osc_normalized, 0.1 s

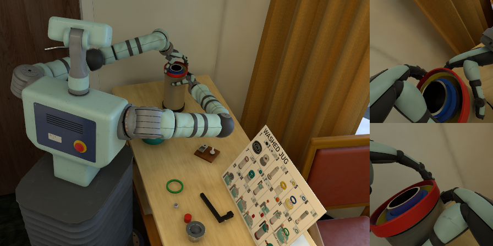R 628 -150 180, 16 94 -31, 99 -17 -1, 81, tips 13 -15 100, 17 92 103, 4 92 103. L 629 -135 229, -1 -1 -100, -85 52 0, 81, tips 13 21 97, 18 -99 99, 3 -97 101. Base. Camera -845 -642 1290, 72 21 -67, 35 -93 7

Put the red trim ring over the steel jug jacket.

[0.000, 0.000, 0.000, 0.000, 0.000, 0.000, -1.00, 0.000, 0.000, 0.000, 0.000, 0.000, 0.000, 0.000, 0.000, 0.000, -0.001, 0.000, -0.014, 0.000, 0.000, 0.000, -1.00, 0.000, 0.000, 0.000, 0.000, 0.000, 0.000, 0.000, 0.000, 0.000, 0.000, 0.000, 0.000]
